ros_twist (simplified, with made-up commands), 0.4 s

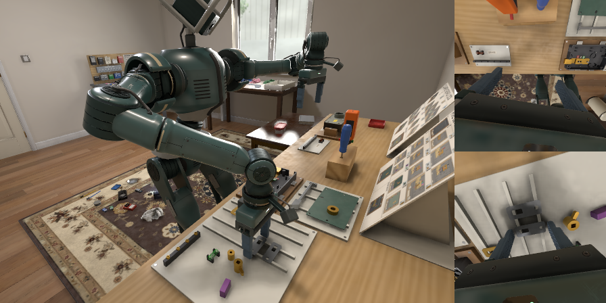R 487 -284 18, 0 0 -100, 1 -100 0, 69. L 401 237 246, -1 0 -100, -22 -98 0, 110. Base. Camera 699 -649 454, -57 71 -42, 79 61 -3

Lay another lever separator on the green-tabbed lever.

right_twist: {linear: {x: 0.000, y: 0.000, z: 0.000}, angular: {x: 0.00, y: 0.00, z: 0.00}}
right_gripper: {position: 0.049}
left_twist: {linear: {x: 0.000, y: 0.000, z: 0.000}, angular: {x: 0.00, y: 0.00, z: 0.00}}
left_gripper: {position: 0.110}
cmd_vel: {linear: {x: 0.000, y: 0.000}, angular: {z: 0.000}}
